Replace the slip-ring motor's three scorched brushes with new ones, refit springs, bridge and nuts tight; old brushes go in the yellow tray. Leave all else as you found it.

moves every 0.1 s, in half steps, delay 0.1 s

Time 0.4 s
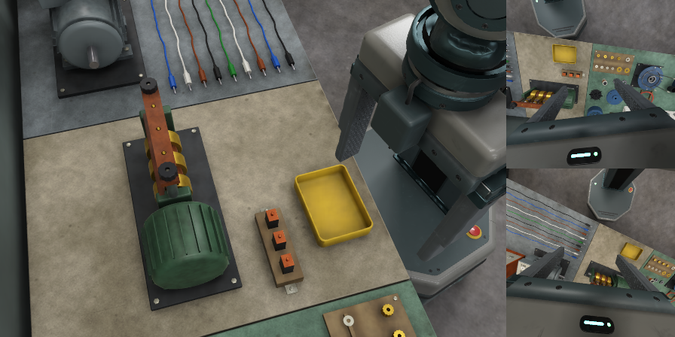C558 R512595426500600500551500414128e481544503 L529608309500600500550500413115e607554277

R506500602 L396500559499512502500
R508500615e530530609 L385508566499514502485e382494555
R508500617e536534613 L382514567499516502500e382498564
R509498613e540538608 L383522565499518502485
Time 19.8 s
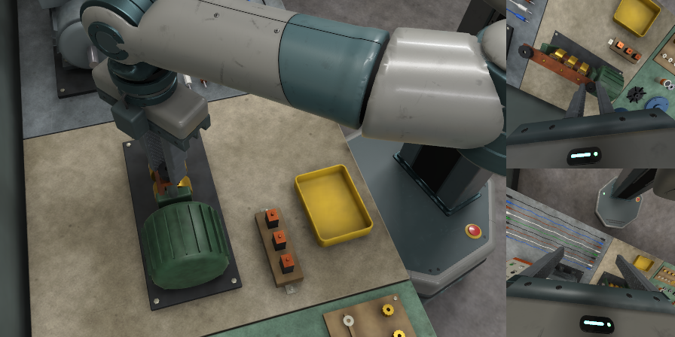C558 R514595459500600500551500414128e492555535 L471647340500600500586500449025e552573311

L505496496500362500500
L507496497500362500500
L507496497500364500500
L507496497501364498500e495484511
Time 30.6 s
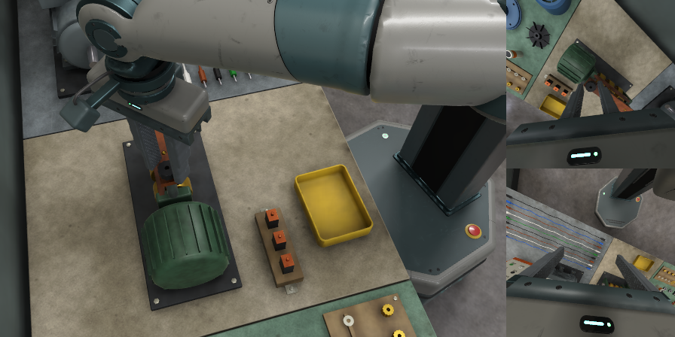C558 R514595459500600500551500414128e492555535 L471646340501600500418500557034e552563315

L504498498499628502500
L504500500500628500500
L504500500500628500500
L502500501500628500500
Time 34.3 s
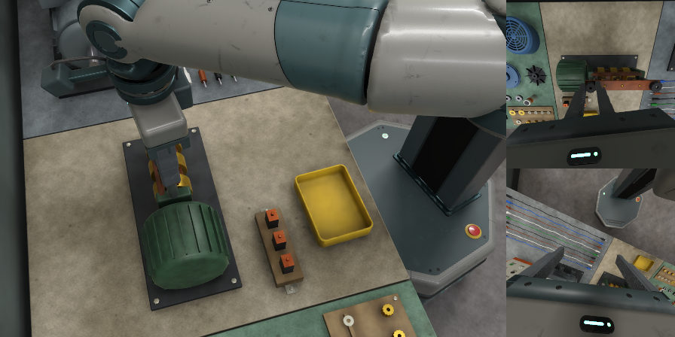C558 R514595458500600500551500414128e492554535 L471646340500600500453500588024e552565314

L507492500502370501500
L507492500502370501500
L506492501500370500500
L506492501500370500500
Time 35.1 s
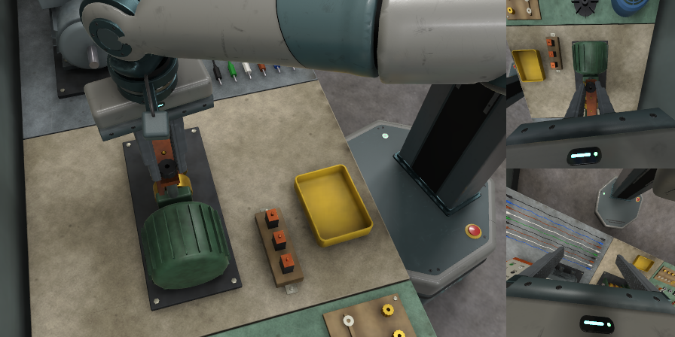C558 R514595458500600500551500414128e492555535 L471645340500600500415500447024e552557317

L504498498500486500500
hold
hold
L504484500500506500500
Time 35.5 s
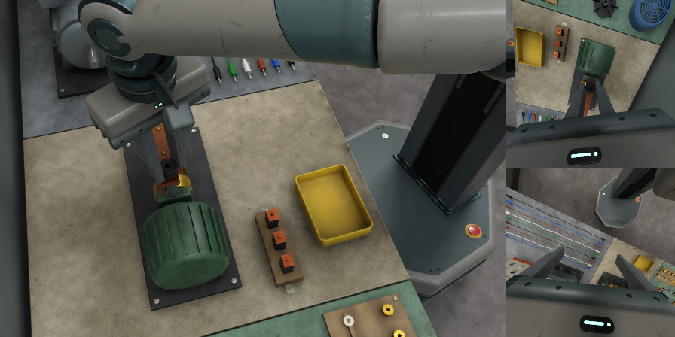C558 R514595458500600500551500414128e492555535 L471645340500600500422500438024e552557318

L504466505500514500500
L507446516500534500500
L510438534500552500500
L515450563500574500500
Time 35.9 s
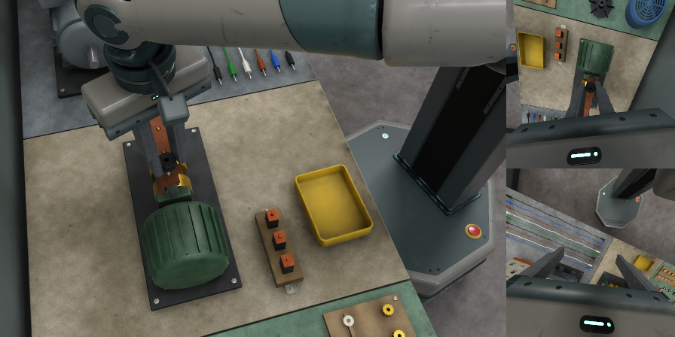C558 R514595458500600500551500414128e492555535 L472641341500600500417500445024e552555318

L521472588500592500500
L526494604500606500500
L525506609500614500500
L526516607501618498500
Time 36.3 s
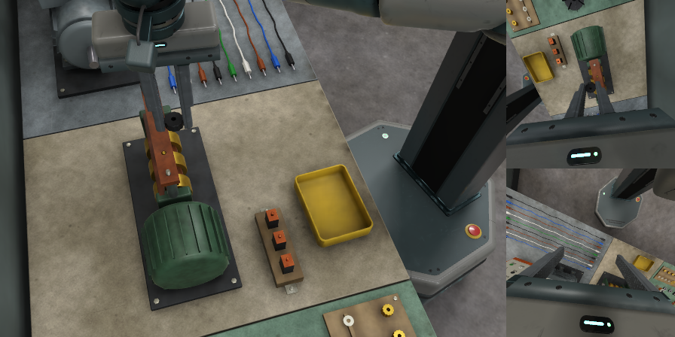C558 R514595459500600500551500414128e492555535 L475635357500600500400500502024e551552322

L525522602503620499500
L524530596503622499500
L522536591502622501500
L521546585500622500500
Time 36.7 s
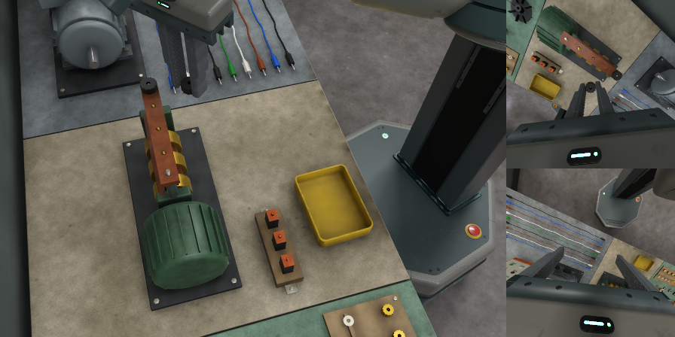C558 R514595459500600500551500414128e492555535 L478639375501600500427501568024e546558326

L518552581502620501500e469544535
L518564574502620501500
L517570569502620501500
L518582560500622500500
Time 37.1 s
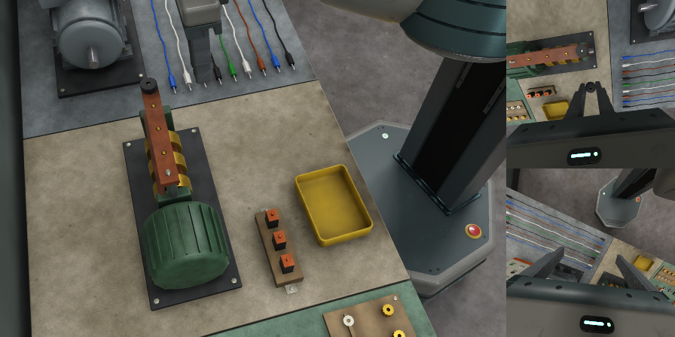C558 R514595459500600500551500414128e492554535 L481649389500600500492500600024e541566332

L514590550500622500500
L512600542502620501500
L510608534502618501500
L508614526500614500500
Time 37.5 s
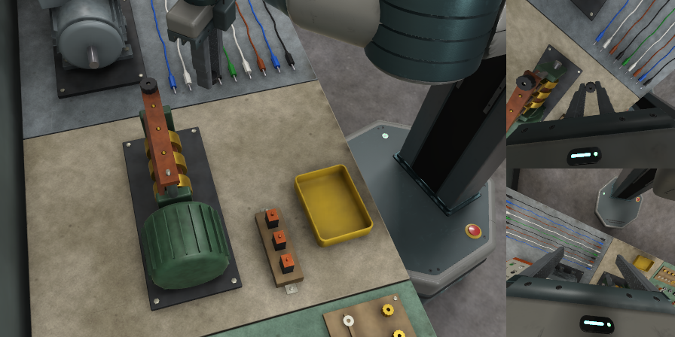C558 R514595459500600500551500414128e492554535 L483664397501600500554500584024e538575335

L506612518499602502500
L505592510499578502500
L504566505502552501500
L503536502502528501500
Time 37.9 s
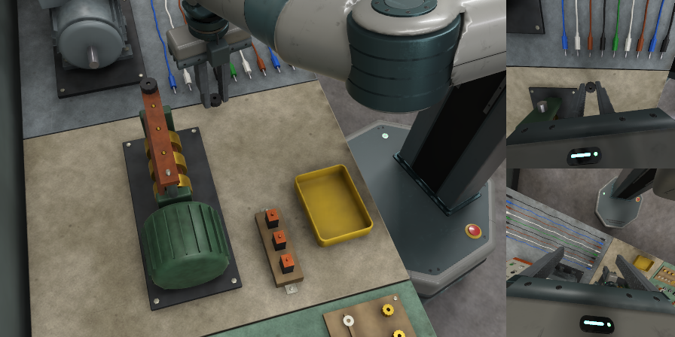C558 R514595459500600500551500414128e492554535 L484684401500600499594500533024e536591339

hold
hold
hold
L503508499
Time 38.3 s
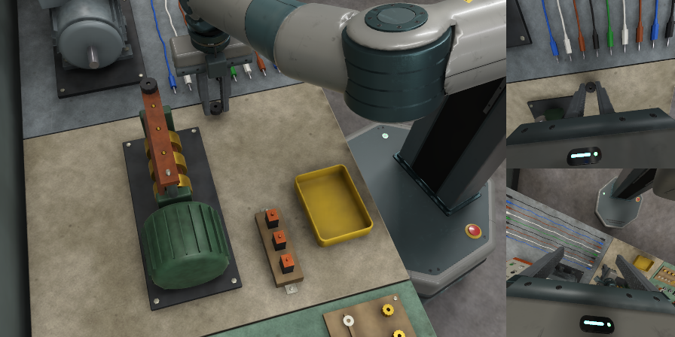C558 R514595458500600500551500414128e492554535 L484688401500600500597500525024e536593339

L503516499
L503520499
L503516499
hold
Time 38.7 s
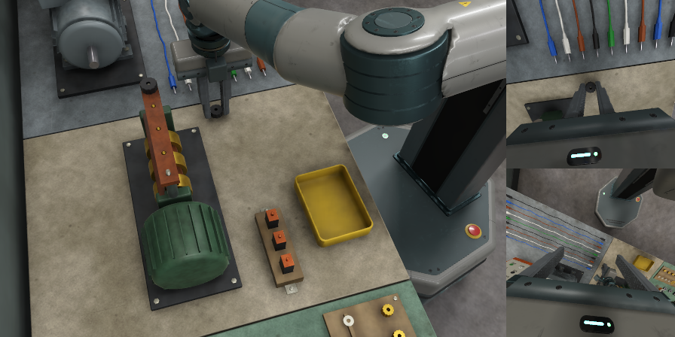C558 R514595458500600500551500414128e492554535 L484691401500600500597500526024e536594340

hold
hold
L504500498500500500516
hold
hold
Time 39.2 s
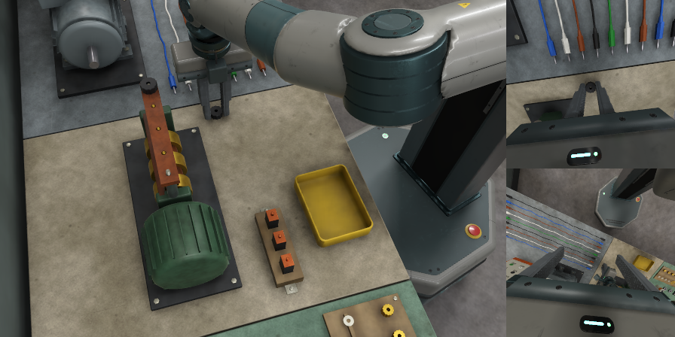C558 R514595459500600500551500414128e492554535 L484691401500600500597500526040e536595340

hold
L503490499
L503478499
L501452498500512500500
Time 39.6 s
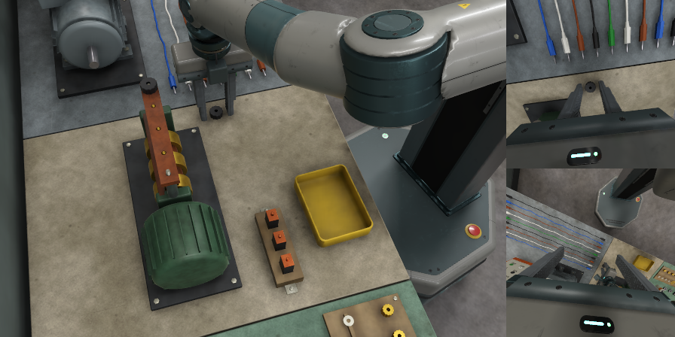C558 R514595458500600500551500414128e492554535 L484690401500600500597500526040e536594339

L499424497500532500500
L494398494500556500500
L492386490500576500500
L484380483500592500500
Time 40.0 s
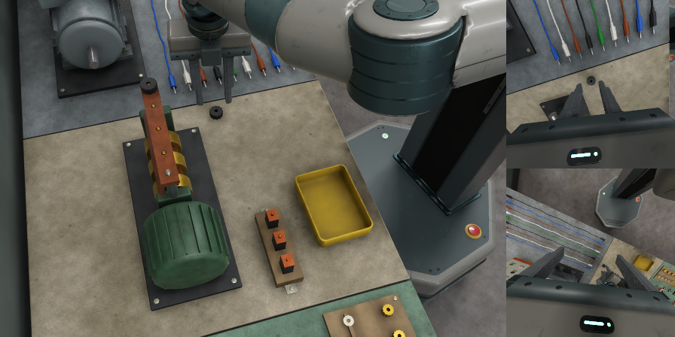C558 R514595458500600500551500414128e492554535 L483675400500600500600500497040e537585337

L480380476500602500500
L472382469498608499503
L466386463498610499500
L460392457500610500500
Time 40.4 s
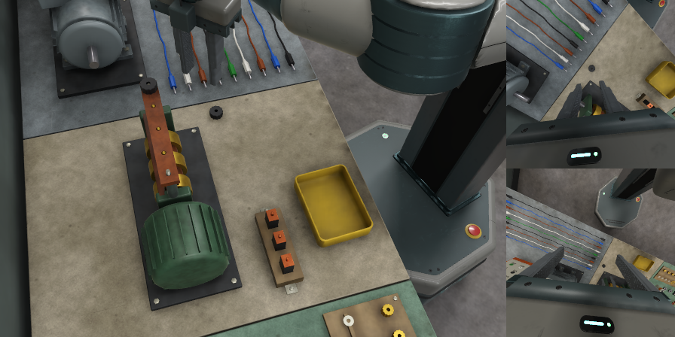C558 R514595458500600500551500414128e492554535 L479657396500600500584500445043e538578336

L451400449500606500500
L445418441500598500500
L437438434500588500500
L441462439499572502500
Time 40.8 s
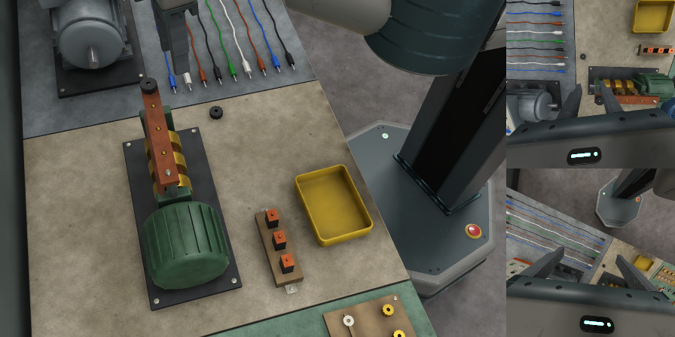C558 R514595458500600500551500414128e492554535 L470641387500600500536500407043e539571336

L455484451499550502500
L472498469499528502500
hold
L498500492499504502500
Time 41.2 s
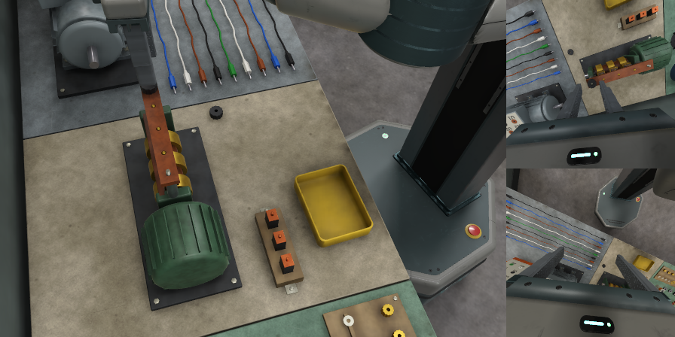C558 R514595458500600500551500414128e492554535 L461638379500600501508501400043e537572339

hold
hold
hold
L503506499500508500500
L502514501500516500497
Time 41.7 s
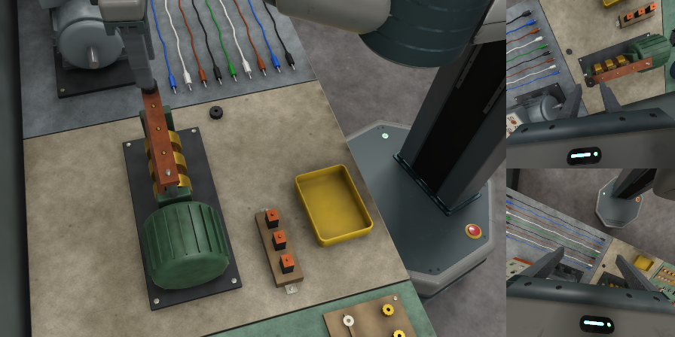C558 R514595458500600500551500414128e492554535 L461638379500600500507500400043e537572339

L503522502500528500500
L502526501500534500500
L503532499500528500500
L503534499
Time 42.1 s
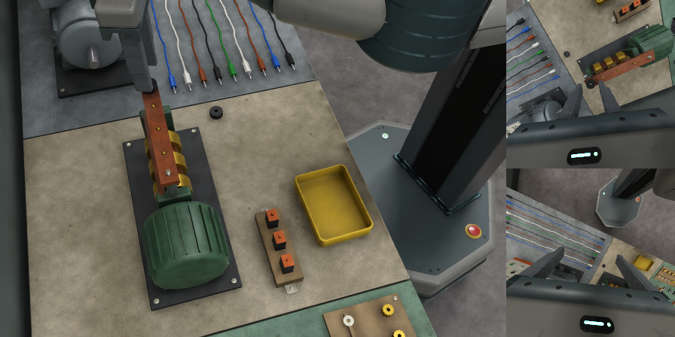C558 R514595459500600500551500414128e492554535 L461642379500600500493500400040e537574339

L503526499
L503516499
L504508500
hold
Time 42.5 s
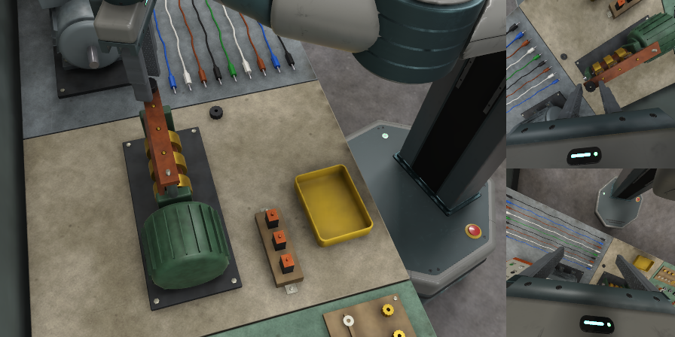C558 R514595458500600500551500414128e492554535 L461647379500600500486500401040e537577339

hold
L503498499500500500492
hold
hold
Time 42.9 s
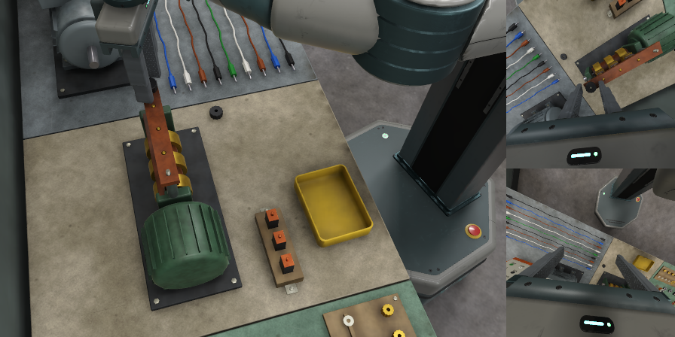C558 R514595458500600500551500414128e492554535 L461647379500600500486500401033e537578339

hold
L504498500500500500468
hold
L504498500
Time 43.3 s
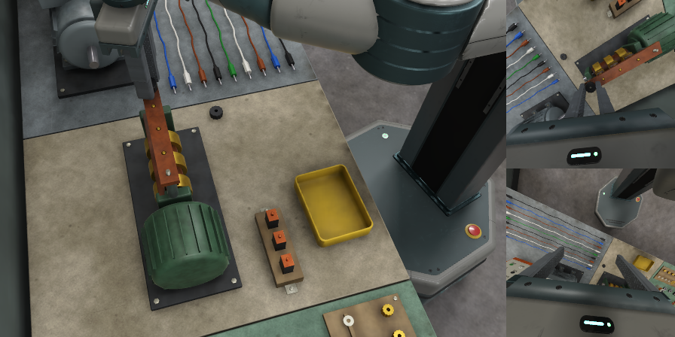C558 R514595458500600500551500414128e492554535 L461647379500600500486500401025e537578339

hold
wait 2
L504496500500454500500
L504496500500408500500e500490507
L504496500499374502500
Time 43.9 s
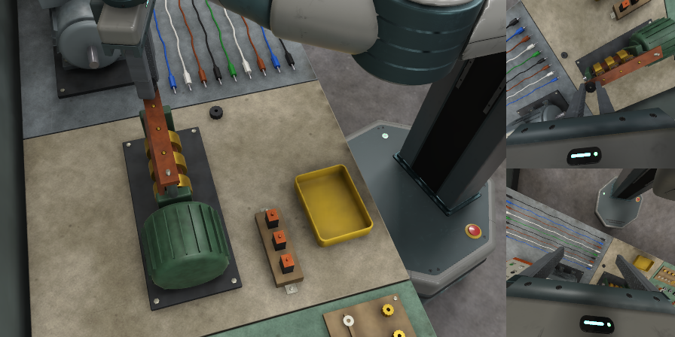C558 R514595458500600500551500414128e492554535 L461647379500600500500500400024e537577339

L504496500499366502500
L504496500500364500500
L504496500500364500500
L504496500500364500500
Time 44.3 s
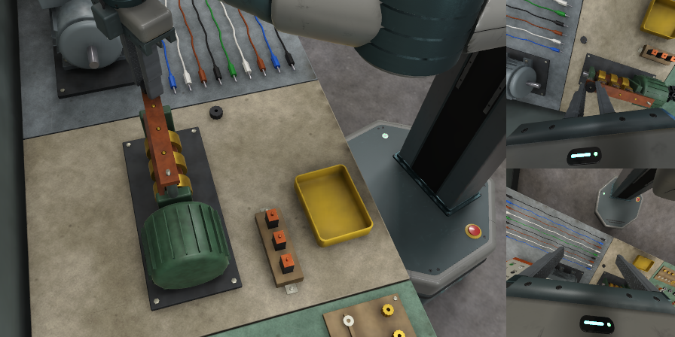C558 R514595458500600500551500414128e492554535 L461647379500600500572500431024e537575339

L504496500500364500500
L504494500500364500500
L504494500500364500500
L504494500500362500500
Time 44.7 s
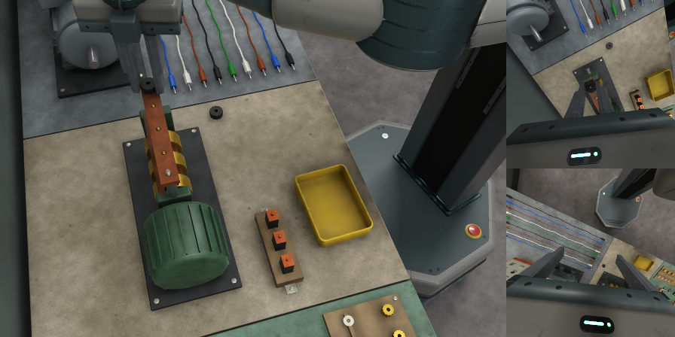C558 R514595458500600500551500414128e492554535 L461647379500600500599500516024e537573340

L504494500500362500500
L504494500500362500500
L504494500500364500500e496486514
L504494500500364500500
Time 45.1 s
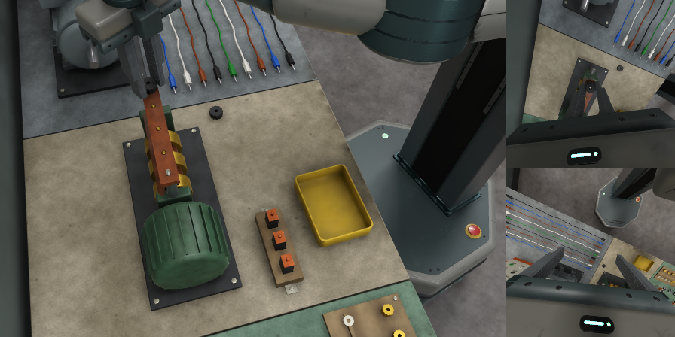C558 R514595458500600500551500414128e492554535 L461647379500600500563500578024e537572340

L504494500500364500500
L504492500500364500500
L504492500500364500500
L504492500500362500500
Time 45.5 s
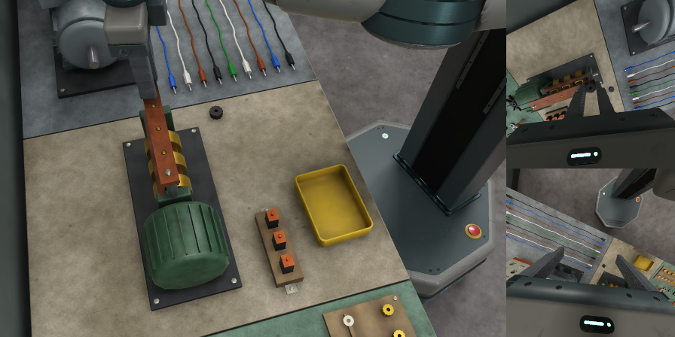C558 R514595458500600500551500414128e492554535 L461647379500600500485500599024e537569341

L504492500500362500500
L504492500500362500500
L504492500500364500500
L504492500500364500500e499480518
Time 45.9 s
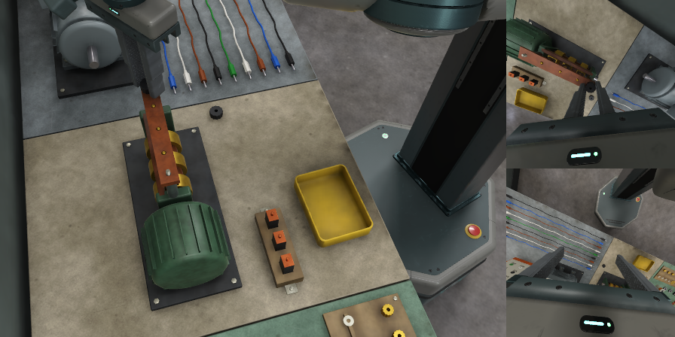C558 R514595458500600500551500414128e492554535 L461647379500600500412500547024e537566342

L504492500500364500500
L504492500500364500500
L504492500500370500500
L504492500500410500500
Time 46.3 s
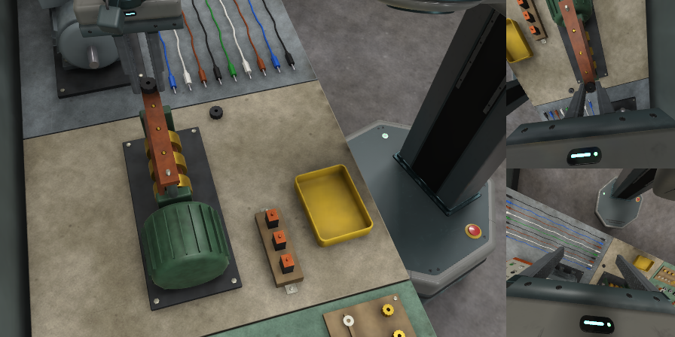C558 R514595458500600500551500414128e492554535 L461647379500600500405500468024e538562344

L504492500500452500500
hold
hold
hold
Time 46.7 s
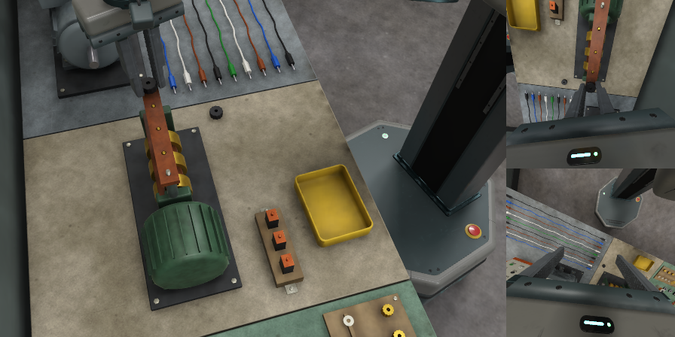C558 R514595458500600500551500414128e492554535 L461647379500600500414500448024e538561345

L504492500500502500510
hold
hold
L504498498
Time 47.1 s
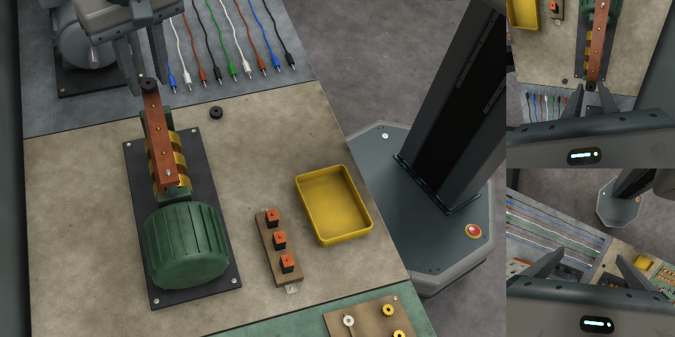C558 R514595459500600500551500414128e492554535 L461646379500600500414500449034e538560345

L502500497500508500500
L502500497500546500500
L504498498500590500500
L505498499500620500500
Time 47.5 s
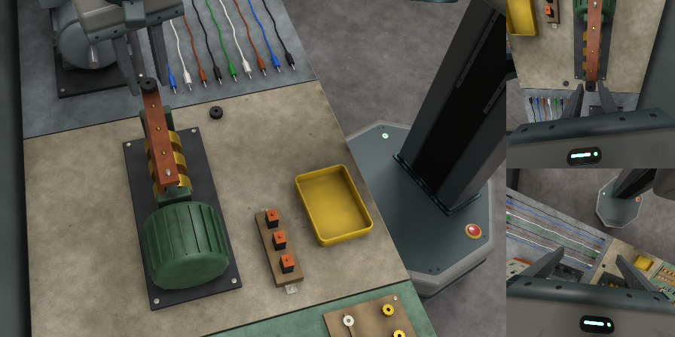C558 R514595458500600500551500414128e492554535 L461647379500600500404500471034e538562344

L505498499500632500500
L503498499500636500500
L503500499500638500500
L503500499500638500500
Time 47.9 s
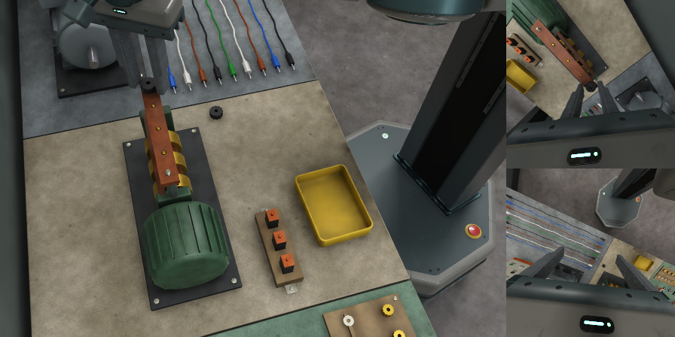C558 R514595458500600500551500414128e492554535 L461647379501600500413500549034e537566343

L504498500500636500500
L503498499502636501500
L504498498502636501500
L504498498500636500500
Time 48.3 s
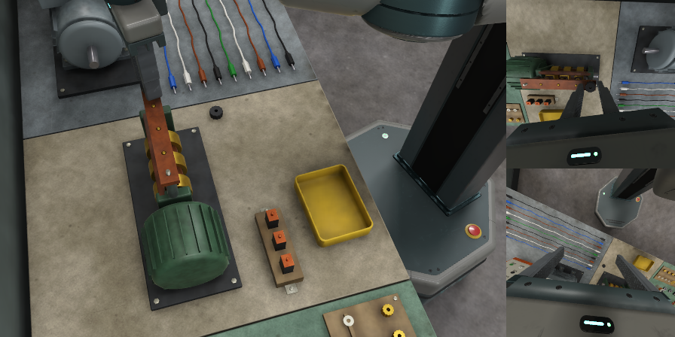C558 R514595459500600500551500414128e492554535 L461647379501600500477500597034e537569341

L503500499499636502500
L504498500500636500500
L503498499500636500500
L503498499500638500500
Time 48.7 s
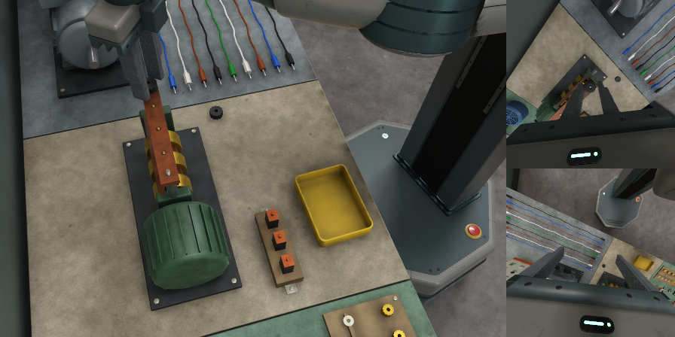C558 R514595458500600500551500414128e492554535 L461647379500600500548500588034e537571340

L503500499500638500500
L504498500500636500500
L504498500500636500500e498510503
L504498500500636500500
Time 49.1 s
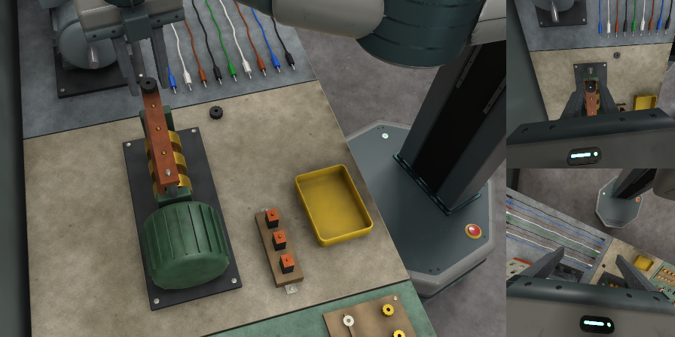C558 R514595458500600500551500414128e492554535 L461647379500600500597500524034e537573340

L503498499500638500500
L503498499500638500500
L503500499500636500500
L503500499500636500500
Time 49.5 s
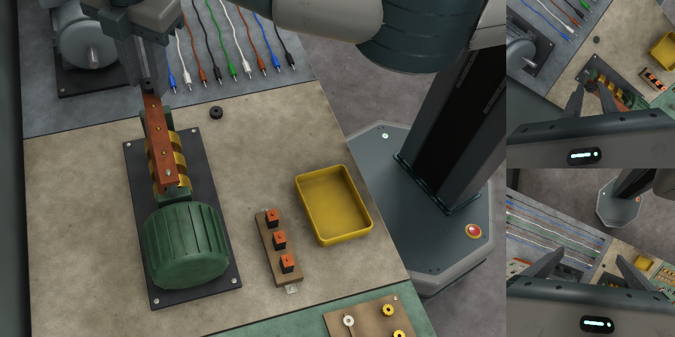C558 R514595459500600500551500414128e492554535 L461647379500600500583500444034e537575339

L504498498500636500500
L504498498500636500500
L504498500500630500500
L504498500500592500500
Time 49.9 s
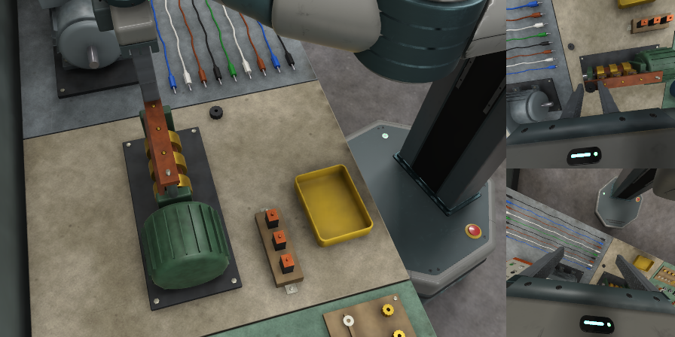C558 R514595458500600500551500414128e492554535 L461647379500600500506500400034e537577339

hold
hold
L503498499500502500465
hold
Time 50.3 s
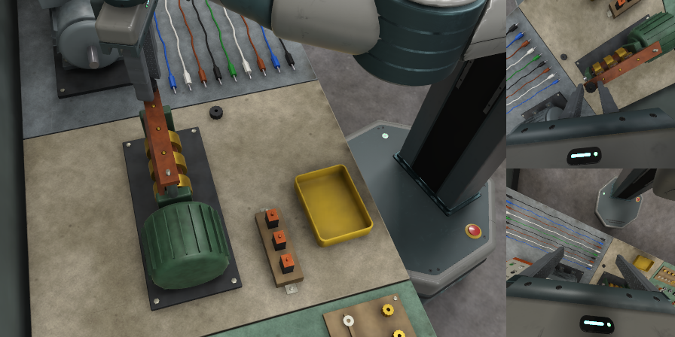C558 R514595458500600500551500414128e492554535 L461647379500600500486500401032e537577339

hold
hold
L503498499500492500500
L503498499500454500500
L503498499500410500500
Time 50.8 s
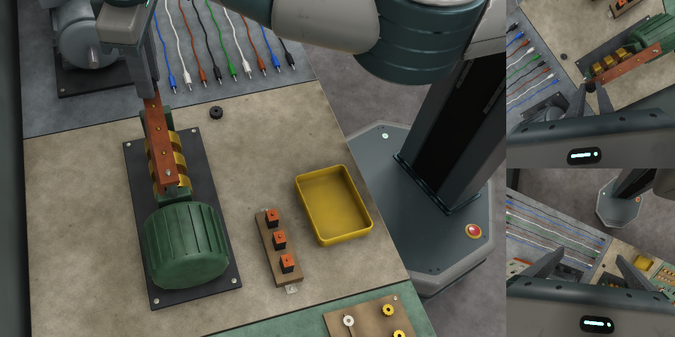C558 R514595458500600500551500414128e492554535 L461647379500600500494500400024e537577339

L503498499500380500500
L503498499500368500500e499488509
L503496499500364500500
L503496499500362500500
